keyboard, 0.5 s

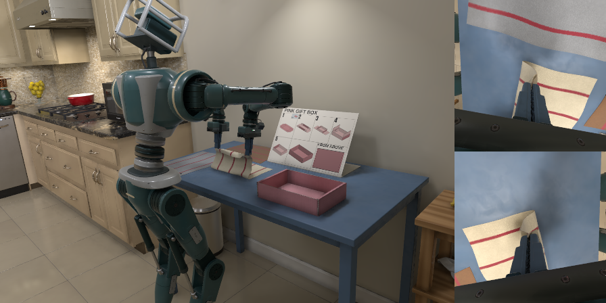R 67 456 1549, -11 99 -11, -71 -16 -69, 3. L -79 456 1705, -11 99 -12, 71 16 68, 2. Base. Camera 1374, -2 28 96, 100 7 0

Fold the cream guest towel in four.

R> d38 f28 w36 k2 j3 z3 L> d37 f28 w34 k2 j2 x2
